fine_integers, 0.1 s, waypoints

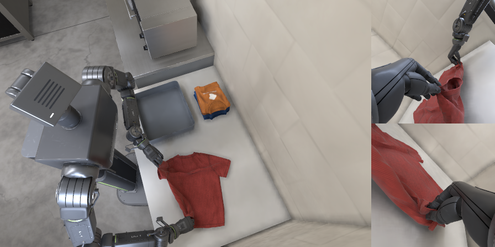R 398 -313 40, 22 11 -97, 88 41 25, 0, tips 11 34 105, 18 42 105, 1 41 106, -10 38 102, -23 40 92. L 247 -46 150, 36 -38 -85, -58 62 -53, 0, tips 14 -38 105, 19 -45 106, 2 -39 106, -10 -38 102, -23 -40 91. Base. Camera 441 -277 1208, -4 40 -92, 100 -1 -5
39840,-31263,4000,16028,25260,3177,0,1089,3379,10498,1784,4189,10543,139,4090,10641,-1014,3787,10247,-2272,3991,9190,24677,-4591,15041,-10359,26447,-7514,0,1364,-3834,10496,1932,-4494,10634,202,-3869,10559,-1027,-3812,10225,-2349,-3976,9133,0,0,0

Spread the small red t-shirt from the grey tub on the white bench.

36954,-32538,4832,16940,24601,3085,0,1506,5936,9295,1584,2651,9816,386,3230,10160,-1013,3860,10241,-2313,4015,9188,24428,-4610,15058,-10357,26447,-7515,0,1595,-6364,9314,1646,-2771,9859,385,-3182,10164,-1025,-3762,10221,-2336,-4056,9127,3,-10,-2
